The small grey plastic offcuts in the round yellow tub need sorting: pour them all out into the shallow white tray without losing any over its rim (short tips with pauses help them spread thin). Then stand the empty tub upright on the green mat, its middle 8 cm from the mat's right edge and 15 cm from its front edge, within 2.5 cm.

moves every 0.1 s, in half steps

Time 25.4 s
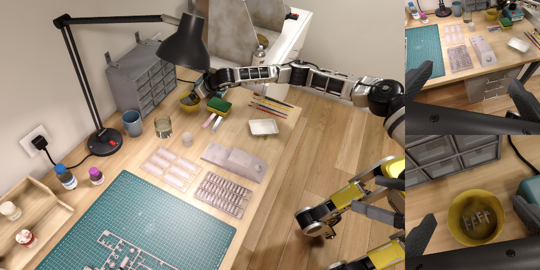C550 R488690466441570541557500582110e592655454 L585627316439550561577521560110e633646229

R482554513
R489536509
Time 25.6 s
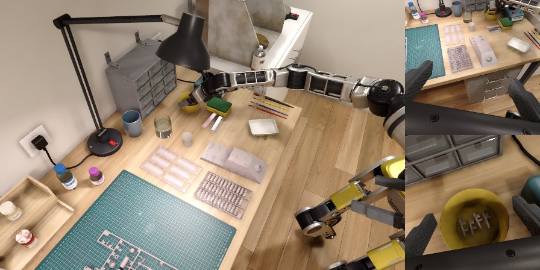C550 R487694467441570541557500582110e590657452 L585627316439550561577521560110e633646229

R494522506
R497510502
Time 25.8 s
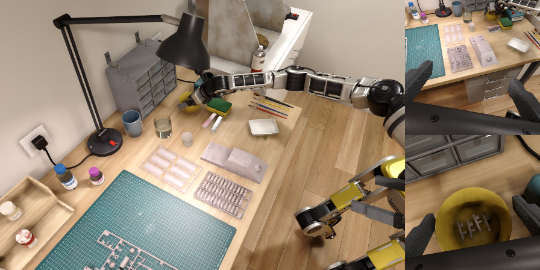C550 R485698468441570541557500582110e590658451 L585627316439550561577521560110e633646229

hold
hold
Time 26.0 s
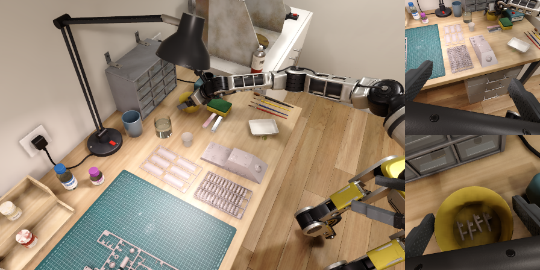C550 R485699468441570541557500582110e590658450 L585627316439550561577521560110e633646229

R501498502500502500479
hold
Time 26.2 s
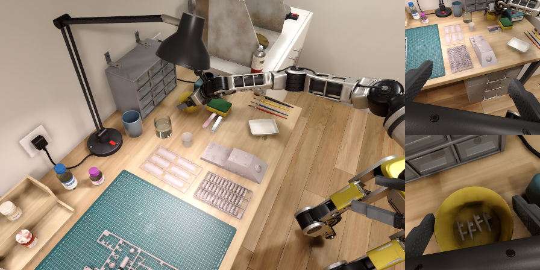C550 R485699468441570541558500582099e589658450 L585627316439550561577521560110e633646229

R500500500
hold
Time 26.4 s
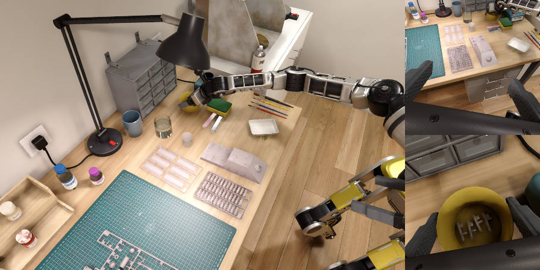C550 R485699468441570541558500582093e589658450 L585627316439550561577521560110e633646229

hold
R500500500500498500495
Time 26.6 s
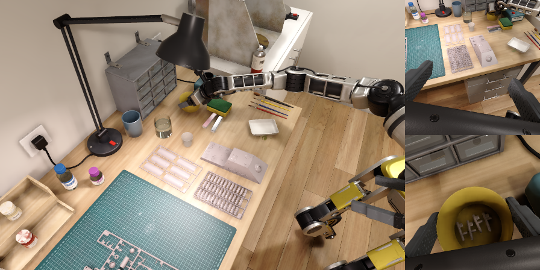C550 R485699468441570541558500582093e589658450 L585627316439550561577521560110e633646229

hold
hold
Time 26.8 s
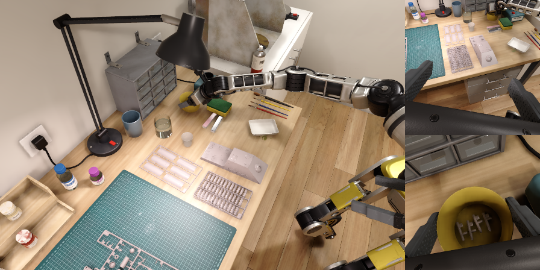C550 R485699468441570541557500582092e590658450 L585627316439550561577521560110e633646229

hold
R500486500
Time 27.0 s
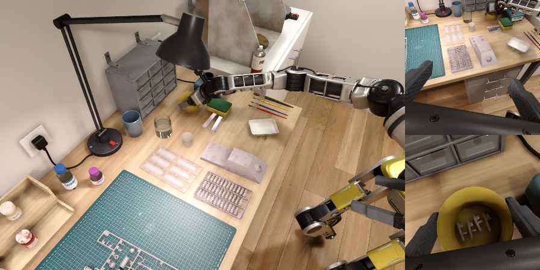C550 R485699468441570541557500582092e590658450 L585627316439550561577521560110e633646229

R502468499500502500500
R505438497500504500500
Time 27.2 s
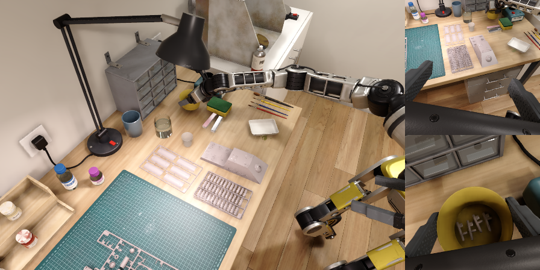C550 R486694468441570541558500581092e590657451 L585627316439550561577521560110e633646229

R514420492500506500500
R541430479500512500500
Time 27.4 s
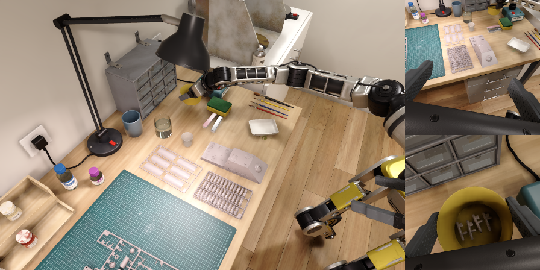C550 R488685467442569543560500580092e590654452 L585627316439550561577521560110e633646229

R570456465500518500500
R589482459502522499500
